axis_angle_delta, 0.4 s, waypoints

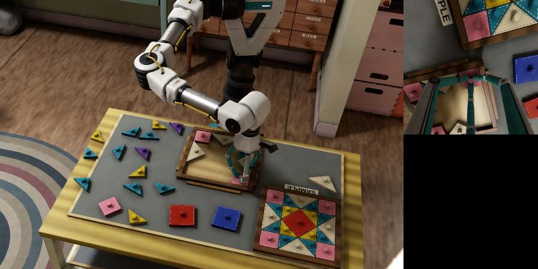R 612 -126 858, 0 -1 -100, 43 -90 1, 10, tips 0 -12 198, 10 6 199, -9 5 199. Base. Camera 1578 -434 1992, -71 13 -69, 13 99 5

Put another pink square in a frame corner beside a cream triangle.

position: 0.0 0.0 0.0; gripper: 1.8; thumb: 0.0 -0.4 0.0; index: 0.4 0.2 0.0; middle: -0.4 0.2 0.0
base: 0.0 0.0 0.0
